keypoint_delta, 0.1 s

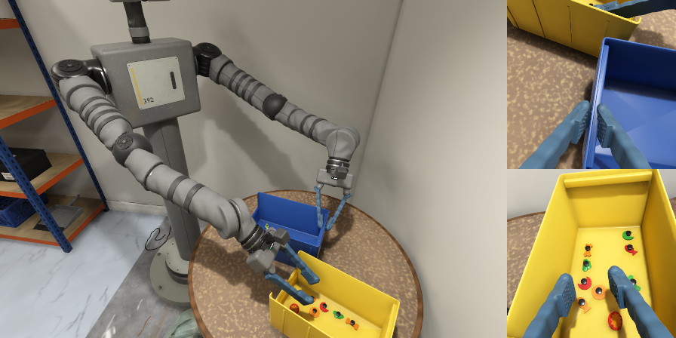R 116 572 341, 72 61 -33, -43 0 -90, 40. L 195 550 520, -22 82 -53, -92 0 40, 2. Camera 661, -1 56 83, 100 2 0

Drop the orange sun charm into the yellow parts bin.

R480482509500501500500501500 L500500500463500516537500484
